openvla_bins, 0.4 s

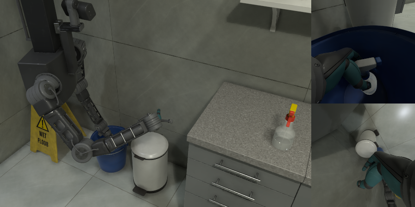R 13 60 1613, 14 -58 80, -15 79 59, 23, tips 15 21 125, 15 73 125, 7 44 74, -10 41 66. L -302 357 2235, -5 96 26, -100 -4 -6, 61, tips 15 -6 124, 21 -82 125, 4 -82 125, -12 -83 122. Base. Camera 1759, -1 -81 -59

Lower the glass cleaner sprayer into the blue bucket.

128 128 128 128 128 128 61 128 128 128 128 128 128 128 128 128 128 128 128 128 78 92 128 128 128 149 128 125 129 128 128 128 128 128 128 128 128 128 128 128 128
